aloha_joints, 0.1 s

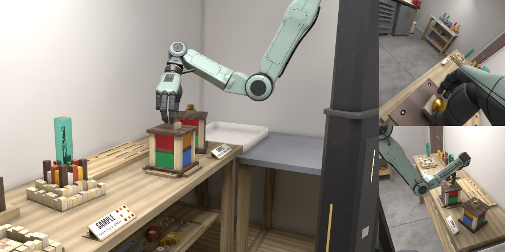R joints -31 18 98 40 -111 -74, 417 345 180, 0 0 -100, -53 85 0, 45, tips 19 24 149, 31 88 150, 8 88 150, -14 48 80. Torso joints 834. Base. Camera -707 1273 467, 73 -65 -21, -67 -74 1
[-0.537, 0.322, 1.707, 0.705, -1.942, -1.295, 0.39, 0.019, 0.024, 0.149, 0.031, 0.088, 0.150, 0.008, 0.088, 0.150, -0.014, 0.048, 0.080, 0.834, 0.000, 0.000, 0.000]

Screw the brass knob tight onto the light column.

[-0.538, 0.323, 1.708, 0.705, -1.943, -1.292, 0.38, 0.019, 0.025, 0.149, 0.031, 0.086, 0.150, 0.008, 0.086, 0.150, -0.014, 0.048, 0.080, 0.834, 0.000, 0.000, 0.000]
